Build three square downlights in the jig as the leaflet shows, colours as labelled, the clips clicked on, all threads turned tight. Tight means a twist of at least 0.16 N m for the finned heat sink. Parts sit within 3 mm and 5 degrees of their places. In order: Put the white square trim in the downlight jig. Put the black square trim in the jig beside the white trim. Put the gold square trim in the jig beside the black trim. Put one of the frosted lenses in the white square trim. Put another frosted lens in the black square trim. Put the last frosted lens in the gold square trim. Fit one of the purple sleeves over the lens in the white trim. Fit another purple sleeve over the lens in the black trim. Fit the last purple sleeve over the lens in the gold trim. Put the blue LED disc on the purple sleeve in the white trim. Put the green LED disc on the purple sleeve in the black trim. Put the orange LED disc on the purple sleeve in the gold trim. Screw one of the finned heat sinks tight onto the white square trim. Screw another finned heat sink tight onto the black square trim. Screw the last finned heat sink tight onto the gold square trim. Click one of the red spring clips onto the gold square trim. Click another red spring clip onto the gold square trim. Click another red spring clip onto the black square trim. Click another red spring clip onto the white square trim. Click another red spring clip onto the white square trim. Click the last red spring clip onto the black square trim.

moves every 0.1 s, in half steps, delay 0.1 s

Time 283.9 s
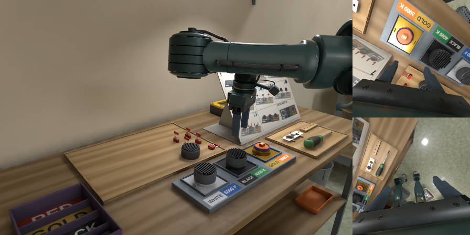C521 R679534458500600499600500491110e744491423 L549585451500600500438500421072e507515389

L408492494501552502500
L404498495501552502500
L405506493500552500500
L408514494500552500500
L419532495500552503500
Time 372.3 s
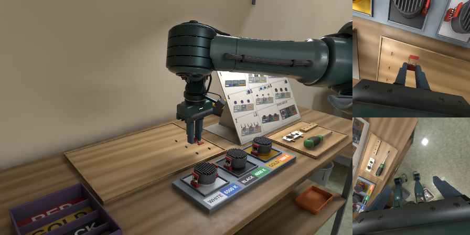C521 R678534458500600499600500491110e744491423 L514595448502600502417503444021e506514376

L471500480501566502500
L472500481501566502500e502496483
L471500482503566500500e502500483
L471500482503566500500e502498480
L472502481503566500500
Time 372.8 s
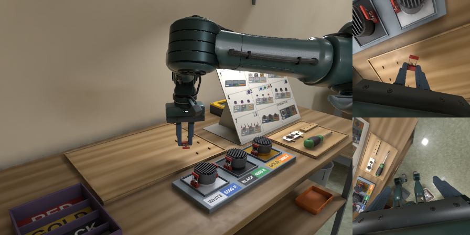C521 R679534458500600499600500491110e744491423 L507595443503600502400503496021e507513372

L475510481503566500500
L478518485503566500500
L487524490502568503500
L493526495502566503500
L499522498503556500500
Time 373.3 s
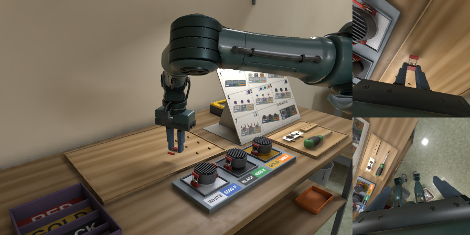C521 R678534458500600500600500491110e744491423 L501599439504600503421501561021e507512370

L500516500503542500500
L500508500501524502500
L500502500500508500500
hold
hold
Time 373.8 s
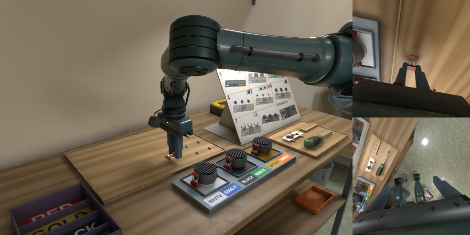C521 R679534458500600499600500491110e744491423 L501602438504600503439501579021e507512371

L501510502
L501520502
L500520500
L499514498500500500513
hold
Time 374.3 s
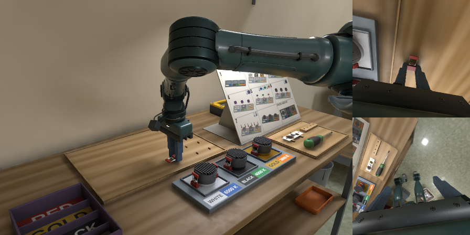C521 R678534458500600499600500491110e744491423 L501605439505600503439501579021e507513373

L500502500
hold
hold
hold
L503498500508500488500e500506484
L504496502518500478500
